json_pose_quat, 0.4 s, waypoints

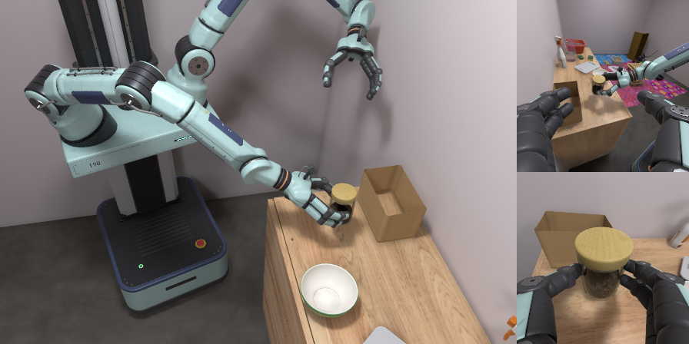R 685 413 122, 48 74 -47, 86 -50 9, 62, tips 0 -45 176, 15 39 178, -15 40 178. L 442 579 336, 74 -55 -39, -53 -83 17, 113, tips 0 71 177, 15 -65 178, -15 -65 178. Camera 1322 -176 1103, -63 32 -71, 44 90 2
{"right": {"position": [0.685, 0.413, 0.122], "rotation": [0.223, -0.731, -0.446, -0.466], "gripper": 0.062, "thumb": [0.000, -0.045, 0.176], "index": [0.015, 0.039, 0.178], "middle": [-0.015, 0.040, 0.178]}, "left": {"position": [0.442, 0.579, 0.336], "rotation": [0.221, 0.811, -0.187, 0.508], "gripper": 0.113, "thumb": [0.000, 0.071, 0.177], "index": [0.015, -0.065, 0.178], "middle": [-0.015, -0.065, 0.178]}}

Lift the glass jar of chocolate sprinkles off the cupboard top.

{"right": {"position": [0.669, 0.383, 0.151], "rotation": [0.158, -0.691, -0.495, -0.503], "gripper": 0.048, "thumb": [0.000, -0.020, 0.171], "index": [0.015, 0.020, 0.174], "middle": [-0.015, 0.020, 0.174]}, "left": {"position": [0.496, 0.523, 0.330], "rotation": [0.160, 0.832, -0.302, 0.436], "gripper": 0.104, "thumb": [0.000, 0.068, 0.177], "index": [0.015, -0.059, 0.178], "middle": [-0.015, -0.059, 0.178]}}
